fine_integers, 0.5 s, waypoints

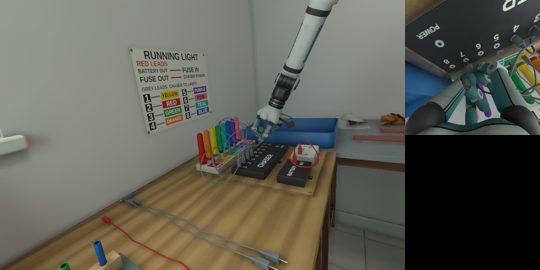R 601 -286 72, 45 8 -89, 87 18 46, 23, tips 0 31 93, 12 -2 143, 10 -6 122, 7 -15 111, -10 -1 143. Base. Camera 308 489 319, 59 -77 -24, -80 -58 -13
60078,-28645,7151,17660,21540,5088,2332,0,3053,9332,1247,-188,14290,979,-615,12153,674,-1549,11070,-994,-140,14263,0,0,0

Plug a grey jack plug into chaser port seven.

60564,-29002,6598,17637,21596,5002,2389,0,2761,9999,-9,-19,13526,619,-906,11648,1288,-1786,9961,236,45,13434,-1,-6,-1
